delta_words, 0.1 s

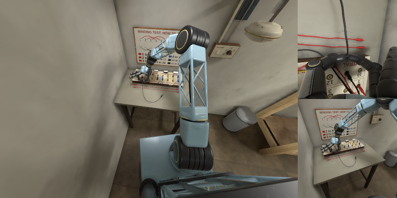R -76 736 767, -40 89 -21, -92 -38 14, 3, tips 0 -15 159, 30 121 160, 0 11 162, -30 127 155. Base. Camera 787, 0 81 59, 100 0 0

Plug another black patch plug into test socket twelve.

R right 2 up 4 away 4 tipaway 7 cw 3 tipright 1 close 3t500515490i500501499m500476483r500499500
